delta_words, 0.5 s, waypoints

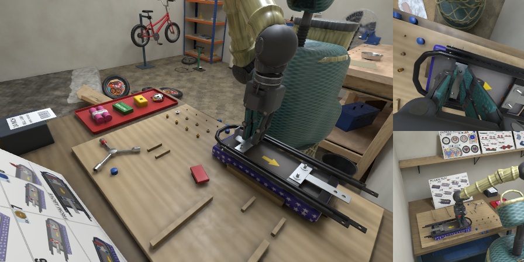R 176 321 470, 0 100 0, 70 0 -72, 17. Camera 415, 3 56 83, 100 -5 0

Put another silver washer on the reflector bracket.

R down 5 close 2
